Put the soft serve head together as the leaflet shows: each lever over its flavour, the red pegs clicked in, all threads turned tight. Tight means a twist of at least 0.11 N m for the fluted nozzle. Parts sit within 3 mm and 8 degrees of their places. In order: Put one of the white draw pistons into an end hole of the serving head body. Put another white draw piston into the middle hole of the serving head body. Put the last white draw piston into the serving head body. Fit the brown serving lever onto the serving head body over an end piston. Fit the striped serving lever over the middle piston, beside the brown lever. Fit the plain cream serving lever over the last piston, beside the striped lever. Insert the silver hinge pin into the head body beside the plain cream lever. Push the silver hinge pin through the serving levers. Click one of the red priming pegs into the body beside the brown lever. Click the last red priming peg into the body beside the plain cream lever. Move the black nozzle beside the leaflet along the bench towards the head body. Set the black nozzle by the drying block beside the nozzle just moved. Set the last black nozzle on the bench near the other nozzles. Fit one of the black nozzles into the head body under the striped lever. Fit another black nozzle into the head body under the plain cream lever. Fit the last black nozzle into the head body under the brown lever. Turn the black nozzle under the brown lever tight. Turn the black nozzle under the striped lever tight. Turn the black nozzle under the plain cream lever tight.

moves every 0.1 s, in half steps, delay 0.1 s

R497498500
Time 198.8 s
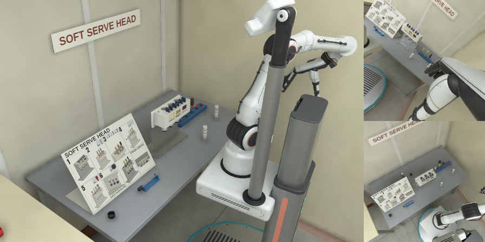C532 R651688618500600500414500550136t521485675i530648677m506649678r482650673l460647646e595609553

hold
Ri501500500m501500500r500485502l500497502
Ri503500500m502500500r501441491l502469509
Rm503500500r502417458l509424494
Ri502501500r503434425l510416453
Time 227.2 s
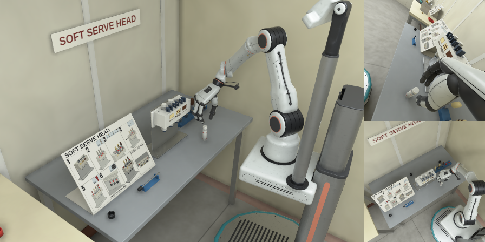C532 R540745647500600500413500450040t521536677i534597678m509598678r486557594l469555584e600615597

R500516494
R498534490
R496542489
R497538492
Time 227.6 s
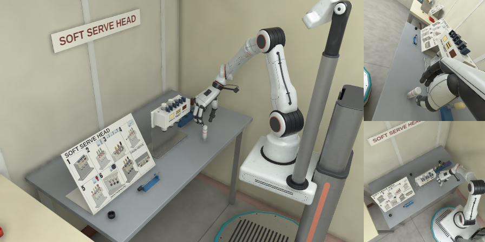C532 R539749646500600500413500450040t521536677i534597678m509597678r486557594l469555584e599616598

R500536494
R501528499
R501514499
R501502499
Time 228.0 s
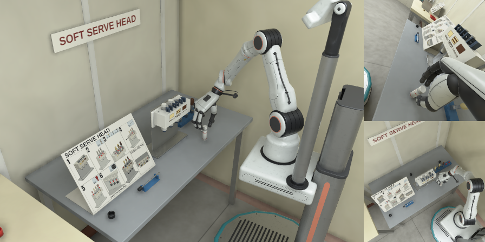C532 R539757646500600500413500450040t521536677i534597678m509597678r486557594l469555584e597618602

hold
hold
Rt500507500i500495500m500494500
Rt500513500i500489500m500489500
Rt500513500i500488500m500488500
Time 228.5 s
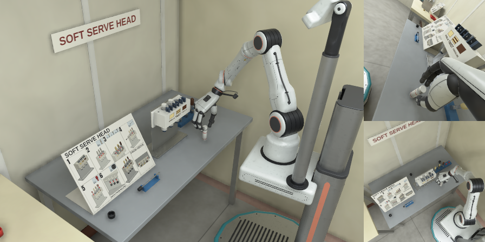C532 R539757646500600500413500450037t521538677i534596678m509596678r486557594l469555584e597619602

Rt500506500i500495500m500494500
Rt500501499m500499500
Rt501512496i499495499m500495498r500501498l501500499
Rt502522493i498490497m499491496r500500496l501501496
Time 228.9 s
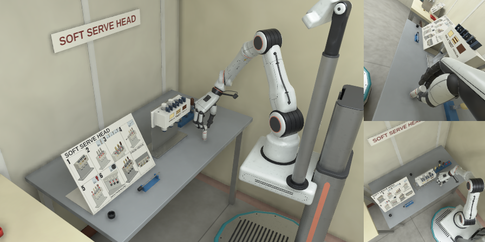C532 R539757646500600500413500450019t521547677i534587678m509587679r486557594l469555584e597618602

Rt503526490i498487495m499488494r500500496
R501482499t503524491r500500496l501501496
R501454499t503524492i498487496m500488495r500500496l501501497
R500424500500498500500t503526491i497486496m500487495r500500496l500501497
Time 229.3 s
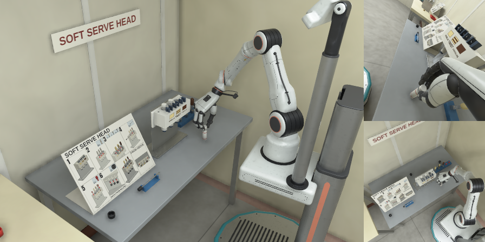C532 R539756645500600500413500450014t521550676i534586678m508585677r486557589l470557580e597618602

R500404500500494500500t503528490i497485495m500486494r500501496l500501497
R500394500500492500500t503526491m499487494r499501496l500501497
R501390499499490499500t502525491i497486495r499501496l500501497
R501392499499490499500t502524492m499488495r499501496l500501497
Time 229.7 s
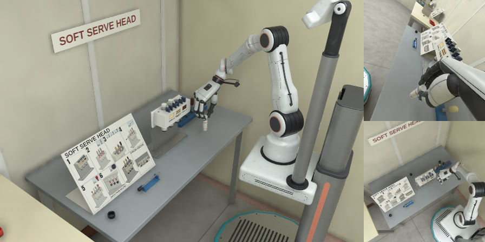C532 R539737646499600501415500447014t521550676i534586678m509585678r486558584l470558576e601612592

R500390500497490500500t502523492i498487495
R500392500496490499500i498487496m500489496r500502498l500501498
R500392500497488497500i498488496
R496392499499488499500
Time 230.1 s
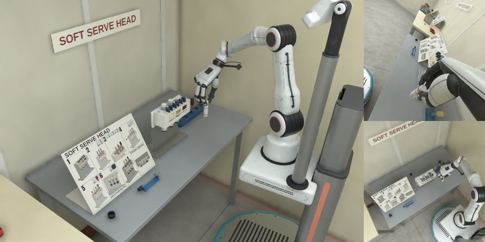C532 R539713646499600501420500441014t521550676i534586678m508585678r486559580l469559573e605609584

R490392499499488499500t502522493m500489495r500502499
R480394498499488499500t502521493
R467400498497488497500
R447412496497486497500m500490495
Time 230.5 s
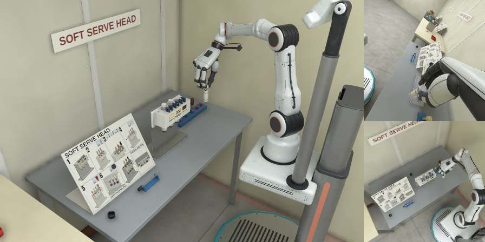C532 R537690645499600501425500434015t521550676i534586678m509585678r486561579l469560572e606608581

R426430496499486499500
R409454494499486499500
R400478492499488501500
R395500492499488501500
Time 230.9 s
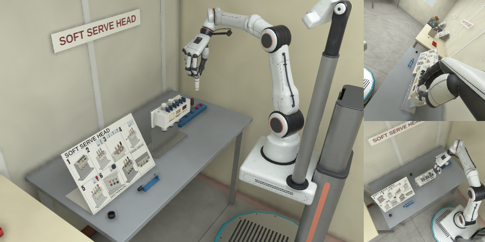C532 R522675645500600500433500426015t521549676i534586678m509585678r486561579l469560572e598611587

R398516492499488501500
R417528494500490503500
R447536496502492504500
R476530497502494504500
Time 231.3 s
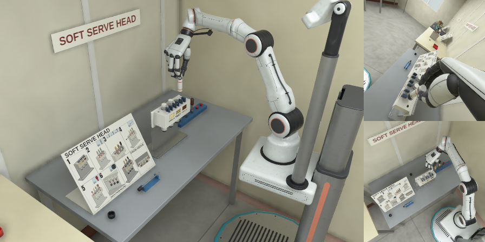C532 R501678643501600499439500421015t521549676i534586678m509585678r486561579l469560572e585619596

hold
hold
R503498500
hold
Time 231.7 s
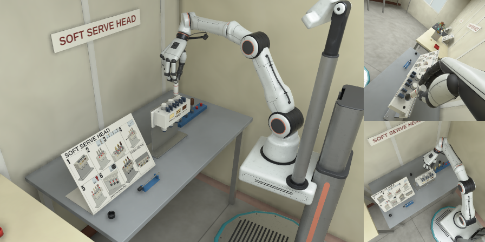C532 R498682643500600500441500419015t521549676i534586678m509585678r486561579l469560572e583621597

R503510500499500501500
R507528504496500502500
R509540505494500500500
R509538502494500500500
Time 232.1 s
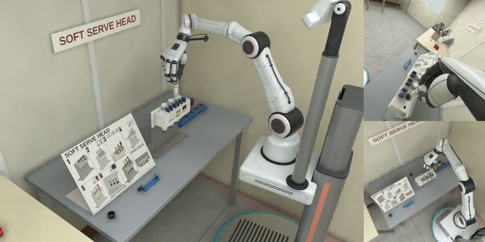C532 R498684643499600499441498419015t521549676i534586678m509585678r486561579l469560572e583621597

R506530500
R504524498
R503526500
R501532499
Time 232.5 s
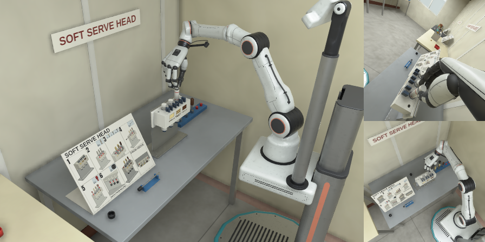C532 R499692643499600496441496419015t521549676i534586678m509585678r486561579l469560572e583622599

R501540499
R501546499
R503548500
R503542500
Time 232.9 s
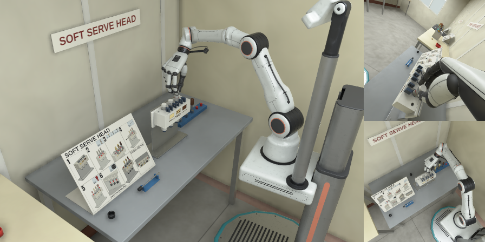C532 R499701643499600496441496419015t521549676i534586678m509585678r486561579l469560572e582623599

R504528498
R503510497
R501500499
hold
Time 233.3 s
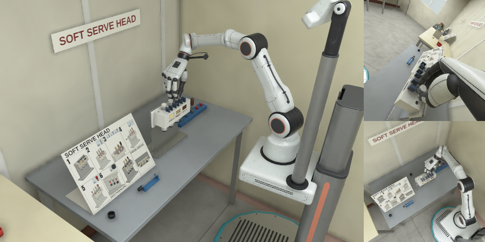C532 R499708643499600496441496419015t521549676i534586678m509585677r486561579l469560572e581623600

hold
Rt501511497i499493498m500495498
Rt500501500i500499500m500499500
Rt500499500i500501500m500501500
Rt500499500i500502500m500502500
Rt500499500i500502500m500502500
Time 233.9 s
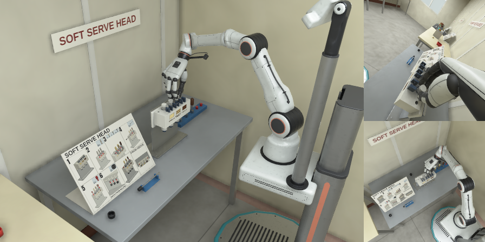C532 R499708643499600496441496419018t521547677i534587678m509587678r486561579l469560572e581623600

Rt500498500i500503500m500503500
Rt500490500i499509500m500509500r500498505l501498505
Rt500490500i499508500m500512500l500498504
Ri500504500m500512501r500497509l501497508
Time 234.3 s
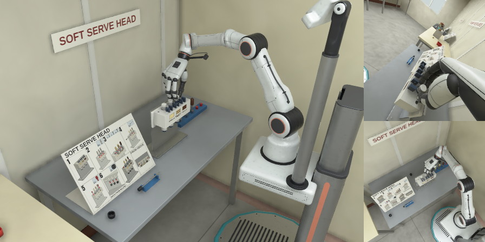C532 R499708644499600496441496419030t521541677i534594678m509590677r486560582l469558575e581623600

Rm500511501r500499506l500499505
Rt501500500m500510502r499500505l500501504
Rr500500503l500500502
Rm501507502r500500503l500500502
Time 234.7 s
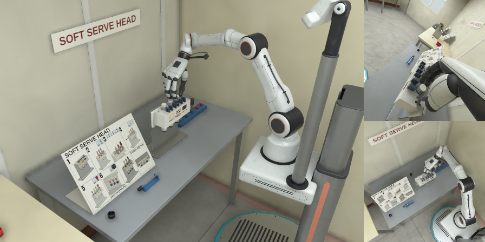C532 R499707644499600496441496419039t521537677i534596678m508598677r486558590l469557581e582623600

hold
Rm501505502r500499502l501499502
Rl501499501
Rm501504502l501499501
Rm502503502l501499501
R503490497501500499500
R506468502501502499500
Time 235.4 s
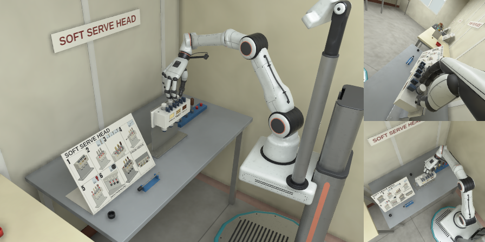C532 R499707644498600496441495420039t521537677i534596678m509599678r486557594l470556584e582623600

R514458526501508499500m500501500
R527466564501516499500m499496499
R535486587501524499500m499495498
R537496594501528499500m499496499
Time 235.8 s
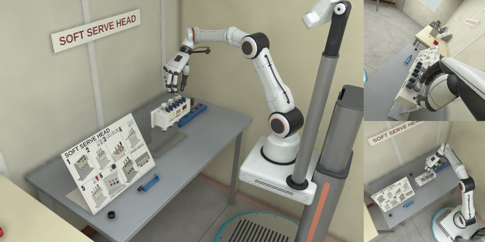C532 R502700650499600496435497424040t521537677i534596678m510601679r486557594l470555585e584623602

R540498594501528499500
R538500593503528500500m500499500
R537506591503528500500
R537514591503530500500
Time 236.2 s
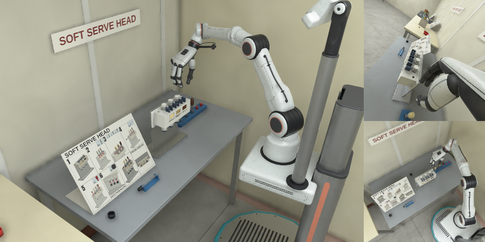C532 R510700671499600496421497439038t521537677i534596678m509597678r486557594l470555585e587628610

R535526590503532500500
R534536586506532500500
R532550579506532500500
R530560572504532501500
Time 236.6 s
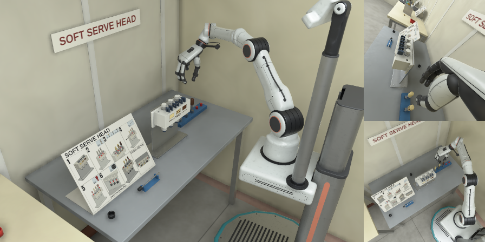C532 R517705690500600497409498458038t521537677i534596678m509596678r486557594l470555585e589634618

R527568566504532501500
R525576559506532500500
R522580551506530500500
R520580544506528500500
